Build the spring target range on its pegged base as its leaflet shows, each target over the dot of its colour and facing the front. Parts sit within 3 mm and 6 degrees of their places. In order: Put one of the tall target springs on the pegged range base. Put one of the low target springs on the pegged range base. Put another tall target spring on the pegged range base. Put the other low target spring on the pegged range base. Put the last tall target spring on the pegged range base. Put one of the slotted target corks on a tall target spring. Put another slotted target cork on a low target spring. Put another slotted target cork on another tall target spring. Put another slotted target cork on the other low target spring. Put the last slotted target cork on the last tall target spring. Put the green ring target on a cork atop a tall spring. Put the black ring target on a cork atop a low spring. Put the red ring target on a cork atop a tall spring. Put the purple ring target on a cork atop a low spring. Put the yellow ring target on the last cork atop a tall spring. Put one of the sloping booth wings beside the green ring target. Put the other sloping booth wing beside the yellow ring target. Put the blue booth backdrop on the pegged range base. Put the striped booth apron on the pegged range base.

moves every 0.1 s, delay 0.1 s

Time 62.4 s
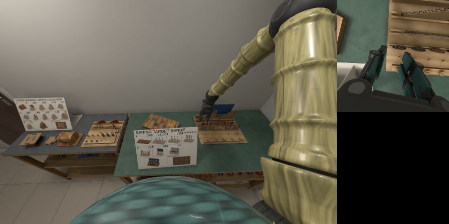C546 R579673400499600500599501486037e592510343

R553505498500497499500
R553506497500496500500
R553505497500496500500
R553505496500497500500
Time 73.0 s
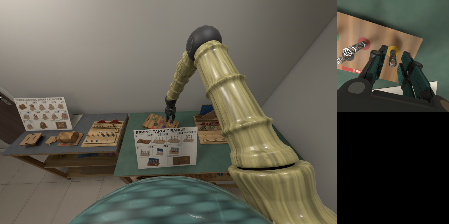C546 R505688412500600500592500462034e532526355

R513459494499496499500
R523459491500495500500
R534465487500495500500e534466486
R542473483499495500508
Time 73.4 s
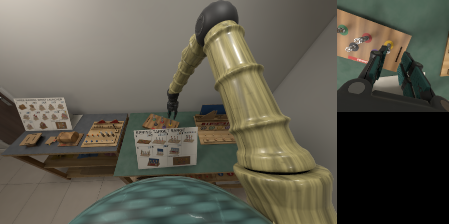C546 R512671409500600501595500467034e542510349

R546481482499495500500
R548486481500495500500
R548489480500495500500
R549491479499495499500
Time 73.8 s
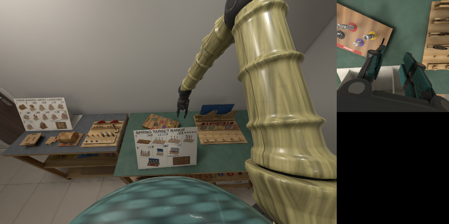C546 R532663401499600501597501475042e558500343

R549493480499495499500
R549495480500495500500
R548499479500495500500
R547503479500495499500e536497491
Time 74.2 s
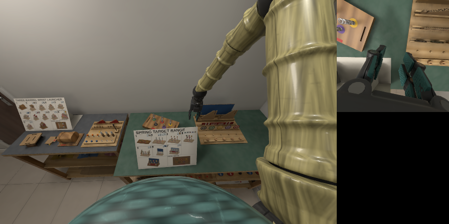C546 R554660392499600501599501483042e574495338

R545513478499495499500e532504496
R541523479499494499500e526511502
R534533480500494499500e518519510
R527540482500495500500e511525516
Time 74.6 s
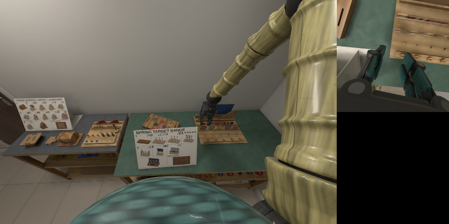C546 R573667383500600500600500491042e587500339

R520545484500495500500e503532521
R513548486500495499500e497536524
R508547488500494499500
R504543491501494500500
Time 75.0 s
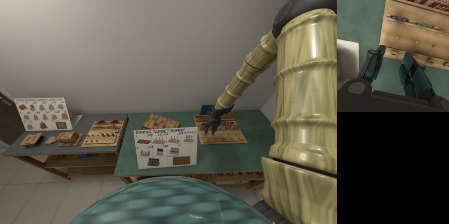C546 R581688376500600500600500499042e588516348

R502531493
R501519495
R500508498500500499500
R500502499
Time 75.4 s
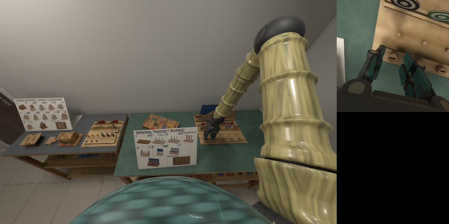C546 R582700373499600500600501503042e585524353

hold
hold
hold
hold
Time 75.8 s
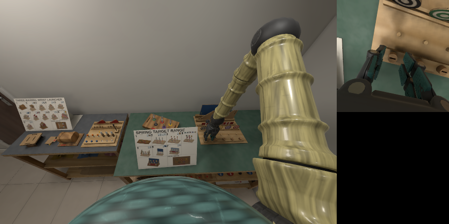C546 R582701373500600500600500503042e585524353

R499506499
R499513499
R500514499
R501509500
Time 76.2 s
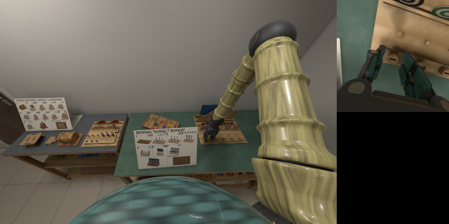C546 R582704373500600500600500503042e584528355

R500504499
hold
hold
R500500500500500500460
